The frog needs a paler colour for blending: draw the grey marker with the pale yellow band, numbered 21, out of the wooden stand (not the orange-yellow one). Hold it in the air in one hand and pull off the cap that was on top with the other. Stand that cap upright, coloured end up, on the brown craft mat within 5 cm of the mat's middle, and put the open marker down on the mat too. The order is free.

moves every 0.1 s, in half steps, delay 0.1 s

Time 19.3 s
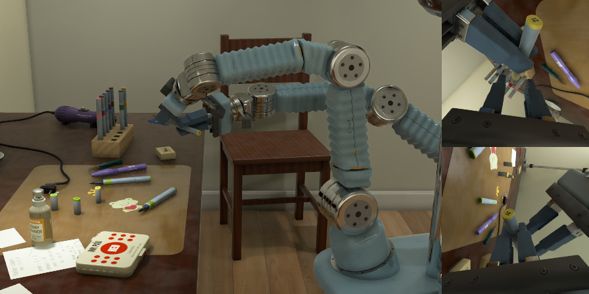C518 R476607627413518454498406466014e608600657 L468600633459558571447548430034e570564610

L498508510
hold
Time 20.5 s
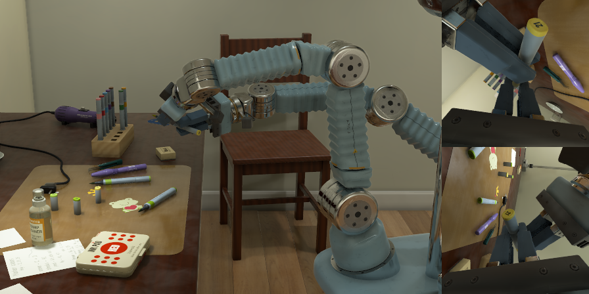C518 R476607627413518454498406466014e608600657 L467603635458557571447548430013e570564609

hold
hold
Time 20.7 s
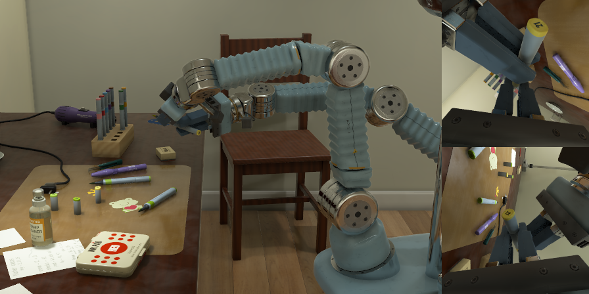C518 R476607627413518454498406467022e608600657 L467603635459557571447548430013e570564609

hold
R506496501
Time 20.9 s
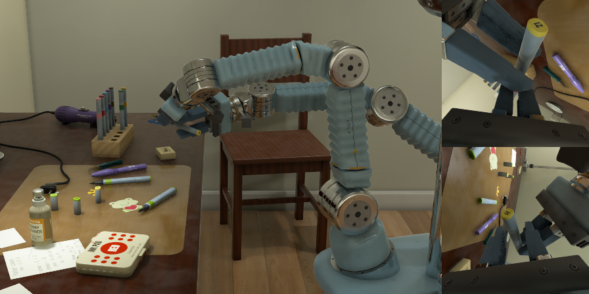C518 R476607627413519454497406466034e607600656 L467603635458557571447548430013e570564609

R513494508
R525490518 L501498496e495502507
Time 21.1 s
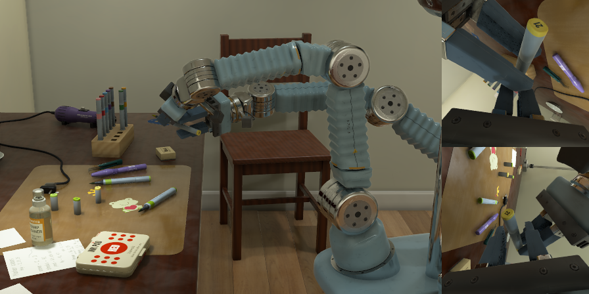C518 R476607627413519454497406466034e608600656 L467603635458557571447548430013e570564609

R540486529 L500498490498498500500
R551482537 L498500475496492499500
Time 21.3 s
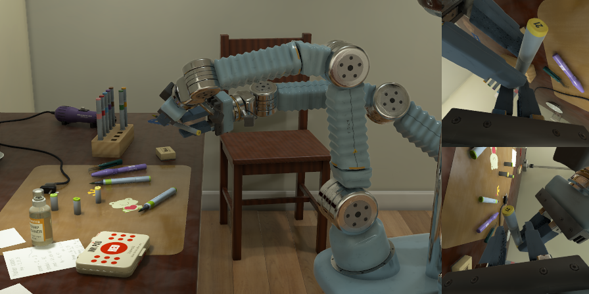C518 R478606629413519455497406466034e610598659 L467603635458557571447548430013e570564610

R554478541 L493504454492484499500
R550480539 L489510433488476496500
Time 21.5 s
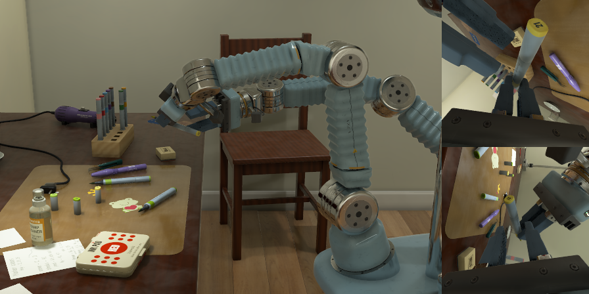C518 R484604633413519455497406466034e615594664 L467604633457558569449547428013e570564611

R539486531 L486516415485472495500
R527490519 L484518402483468495500
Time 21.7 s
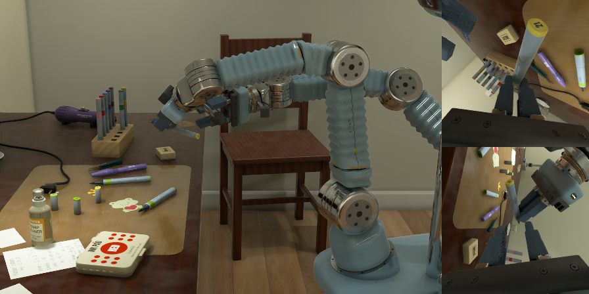C518 R489603638413519455497406466034e620591668 L465605626452561563455545423013e570564611

R513494506 L484516400483466495500e492500513
L485516398481464495500e487500514
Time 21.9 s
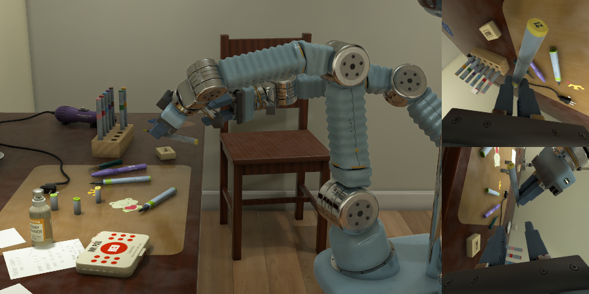C518 R492602640413519455497406466034e623589670 L463607616447566553465541416013e570564612

R502498498 L484516400481466495500e486502510
L485516398482466497500e481504505
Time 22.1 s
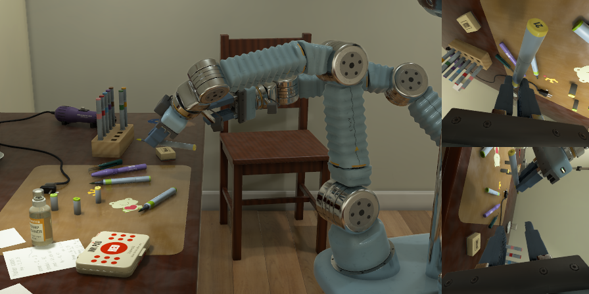C518 R492602640413519454497406466034e623589670 L462609606442570542477535409013e569564613

L487516398482466497500
L487516398481464495500
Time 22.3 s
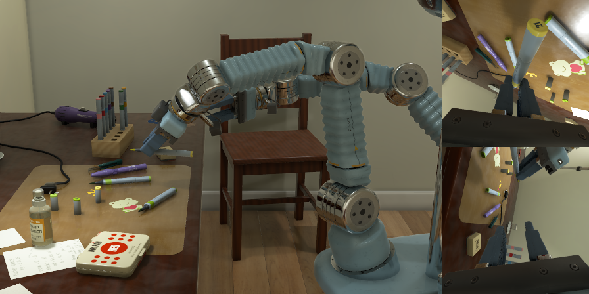C518 R492602640413519454497406466034e623589670 L460611595439573530489530405013e567564614

R502496498 L487516398481466495500
L489516399483466495500
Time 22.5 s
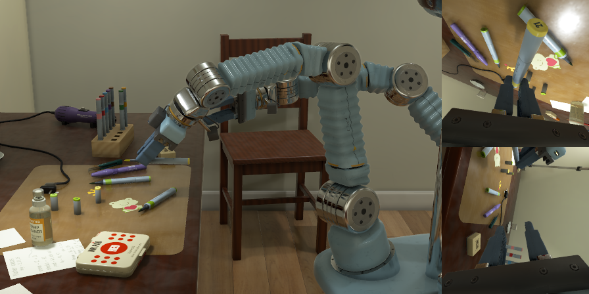C518 R492602640413519454497406466034e623589670 L458613584437576517502523403013e565565614

L490516403482466497500
L489520407482466497500e475504478
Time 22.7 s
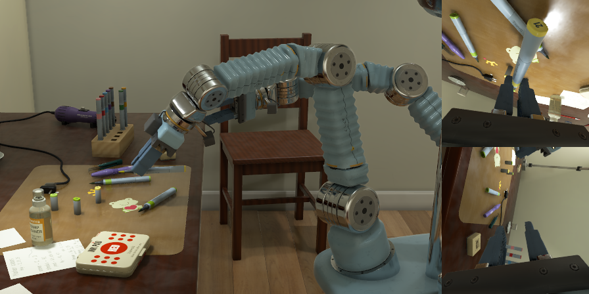C518 R492602640413519454497406466034e623589670 L457615573438578505514517402013e562565613

L492530417485470495500
L493538432487474496500
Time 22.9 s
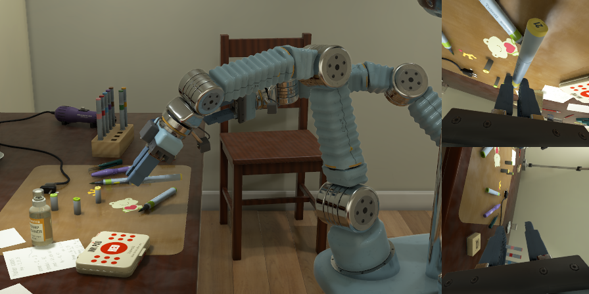C518 R492602640413519454497406466034e623589670 L456618563439579492527510404013e559566611

L496544449488478498500
L498544465490484498500
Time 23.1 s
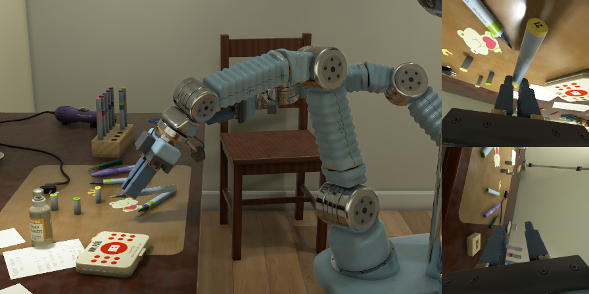C518 R492602640413519454497406466034e623589670 L455622556442579482536505407013e556566609

L500538478494488499500
L502528488496494499500
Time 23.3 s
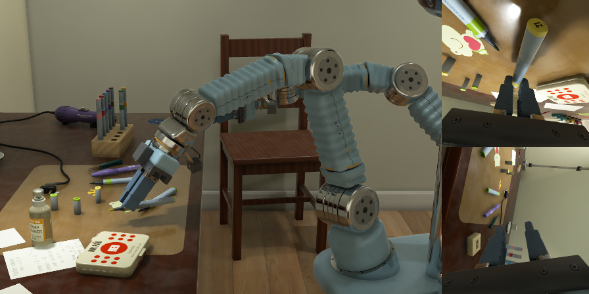C518 R492602640413519454497406466034e623589670 L454627552443579476542502409013e555567608

L503520494498498500500
L502514500
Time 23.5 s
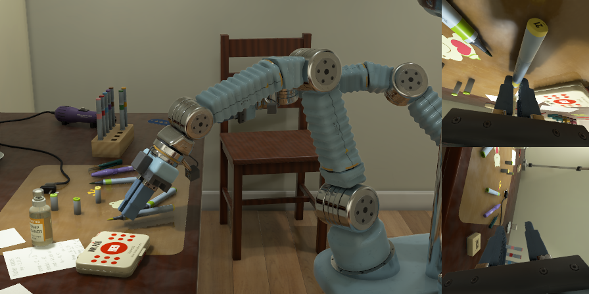C518 R492602640413519454497406466034e623589670 L454630550444579473544500410013e554567608

L502508500
hold
